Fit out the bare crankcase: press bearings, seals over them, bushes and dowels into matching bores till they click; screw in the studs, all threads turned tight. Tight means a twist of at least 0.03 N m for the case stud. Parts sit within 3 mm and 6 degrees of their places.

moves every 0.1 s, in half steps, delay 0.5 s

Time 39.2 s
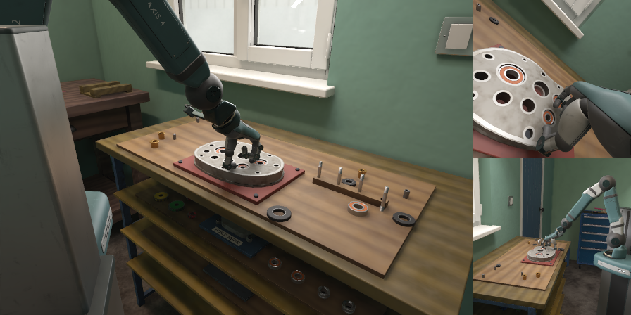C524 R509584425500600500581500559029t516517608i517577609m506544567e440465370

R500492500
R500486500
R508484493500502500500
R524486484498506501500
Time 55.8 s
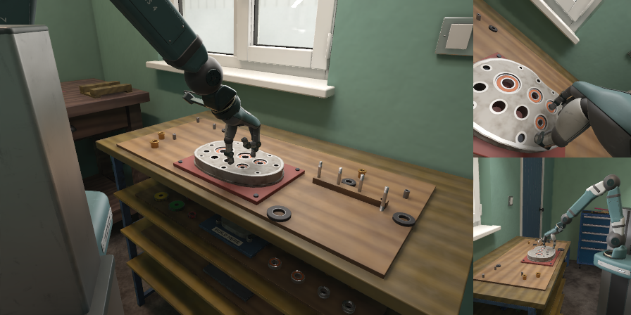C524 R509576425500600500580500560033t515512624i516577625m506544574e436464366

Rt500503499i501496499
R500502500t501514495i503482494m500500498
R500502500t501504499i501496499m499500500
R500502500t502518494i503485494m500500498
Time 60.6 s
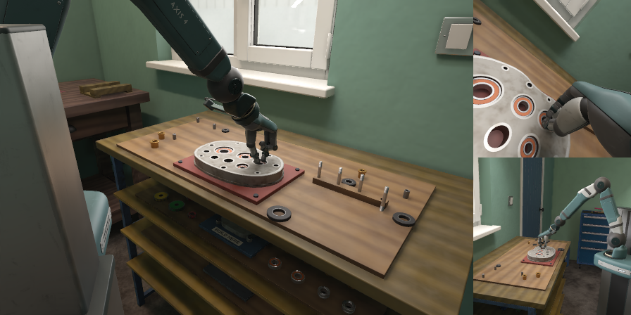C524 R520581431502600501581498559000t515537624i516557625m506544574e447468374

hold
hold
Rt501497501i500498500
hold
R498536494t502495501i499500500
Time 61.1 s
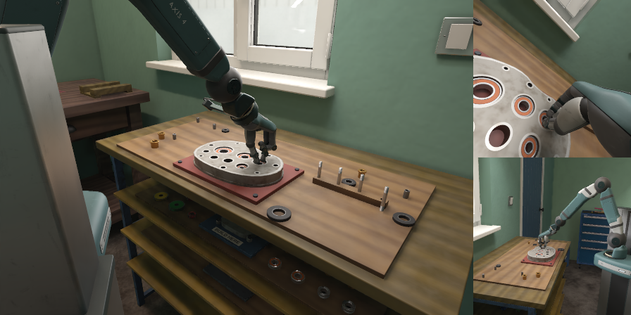C524 R519581431502600502581498558000t515538624i516558626m506544574e447468374

R501528496i500501500
R501518497t502494501
R504506499
R504496499i499503500
R504486499t501495501
R502478499t500499500i499504500
R489478512500496500500t499502499i500501500
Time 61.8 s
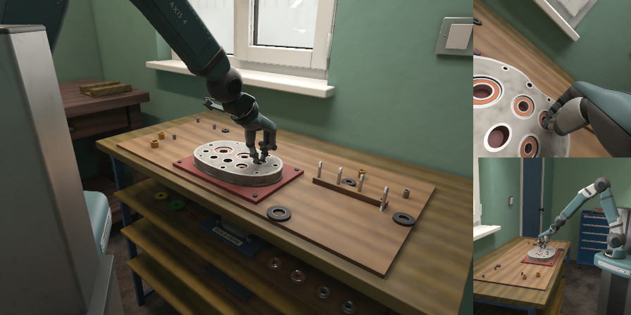C524 R520581431501600501581499559000t515537624i516557625m506544574e446468374

R473484526500492500500t499503499
R464494537500488500500
R461504541500488500500
R469512534500490500500
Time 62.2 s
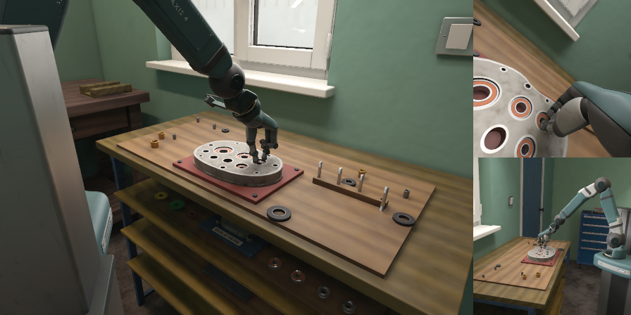C524 R520579431500600500581500559004t516532625i516559625m506544574e446468373

R480514522500494500500
R491514509
R497516503
R498518501
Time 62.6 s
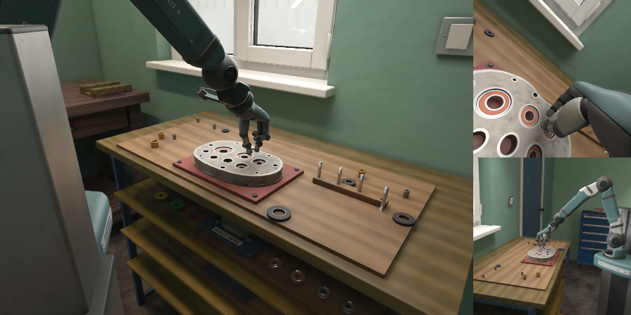C524 R514576437500600500577500564002t515534624i516559625m506544574e443466373

R496518499
R495518497
R495524497t500502499i500497499
R494530496t501507498i501492498m500500498
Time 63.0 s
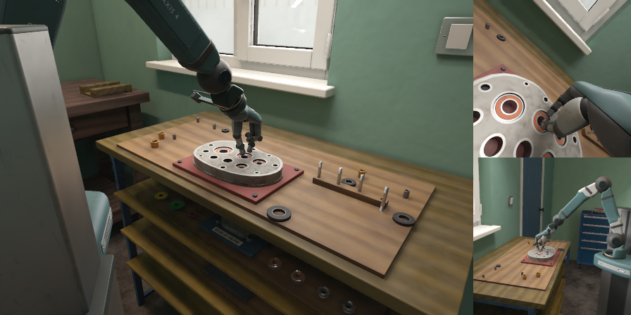C524 R511579441500600500574500567002t515534624i516559625m506544574e443467375

R494534496t501512496i502487495m500500497
Rt501514496i502486495
Rm500500497
R503532501m500500497
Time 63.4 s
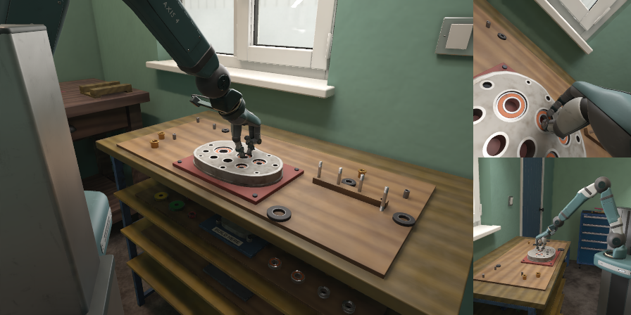C524 R511581441501600501574499567002t515535624i516560625m506544574e444467376

Rt502508498m500500497
hold
R505522503t502505499i500498499
R508512504t502498501i499505501m500500502
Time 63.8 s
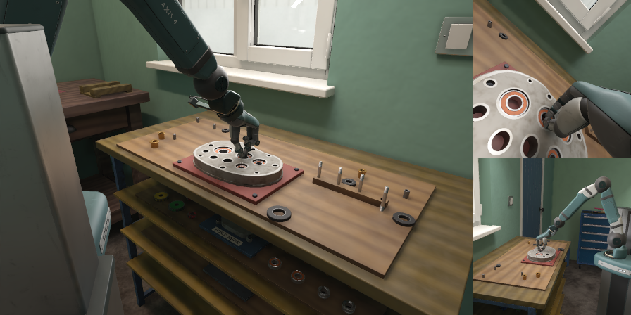C524 R509581440501600501574499567000t514540622i517551622m506544571e444467376

R510502505t501492502i498511503m500499504
R508492506t501492502i498511503
R505484503t501492502m500499503
R500476500t500496501m500500502
R489478506500498500500t500499500
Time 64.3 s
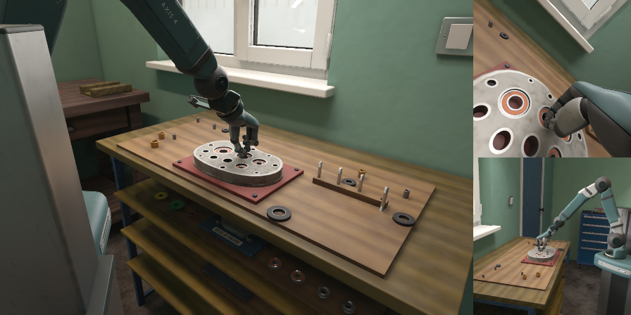C524 R509581440500600500574500567000t514540622i517551622m506544568e444468376

R478482516500494500500m500501501
R463488527500488500500
R446496535500486500500
R446506535500486500500
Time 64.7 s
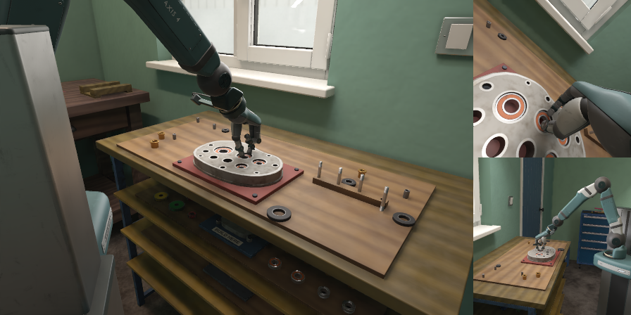C524 R511579441500600500574500567005t515532624i515561625m507543572e443467375

R457510529500488500500
R471514520500492500500
R483514512
R492514507
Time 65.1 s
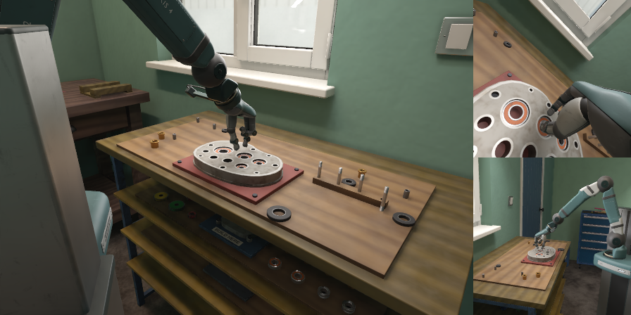C524 R506575444500600500571500570007t515531624i515562626m507544574e440466374

R497514503
R498516501500500500500
R497518499
R497518497
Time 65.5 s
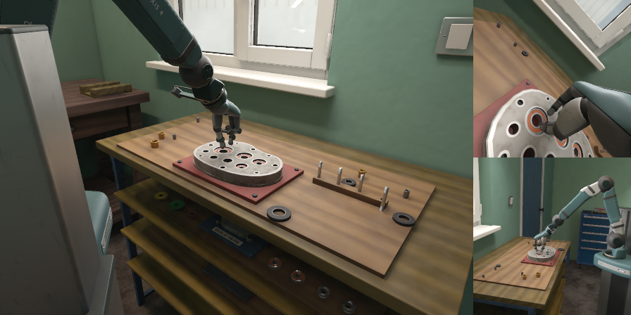C524 R497577450500600500565500576007t515531624i515562626m507544574e438466375

R496526495
R496530495
R494534494
R496536495
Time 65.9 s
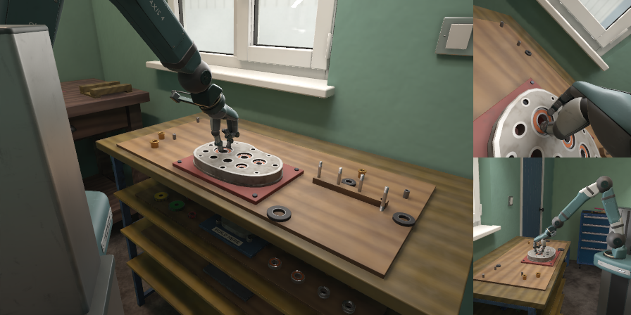C524 R496580451500600500564500577007t515531624i515562626m507544574e440467377

R496536495
Rt501498501
hold
Rt501496502i500501500
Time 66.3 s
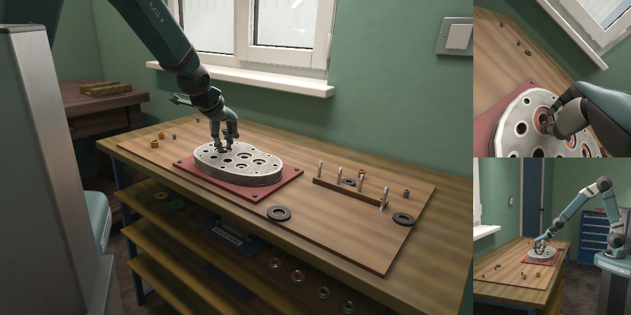C524 R496581450501600502564498576007t515532624i515563625m507544574e440467377

R497526497t501495502
R499516498i500501500
R501506502t501493502i500501500
R503496501t501493501
R503486501t501493501
R502478499
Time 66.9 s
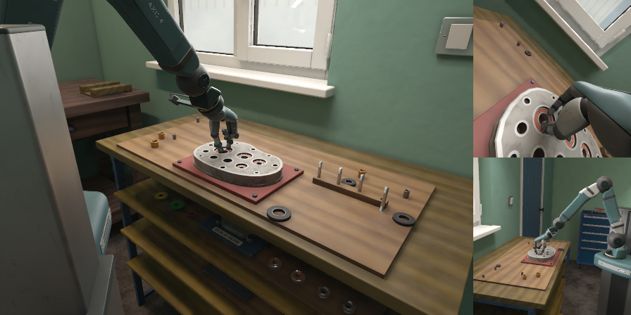C524 R496581450501600502564498576006t515532624i515563625m507544574e440467377

R500484500t500501499
R500494500t500503499
hold
R500500500
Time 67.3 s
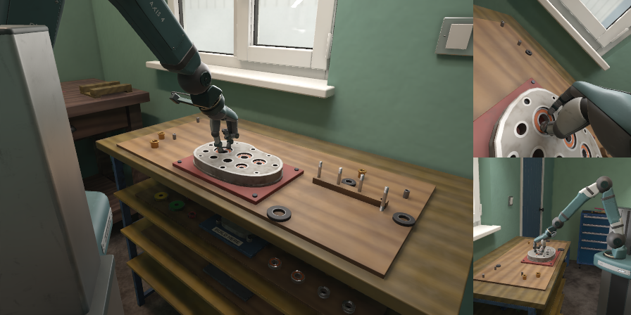C524 R496580451500600500564500577010t515529625i515564625m507544574e439467377

hold
hold
Ri500501500
Rt499493502i499509502
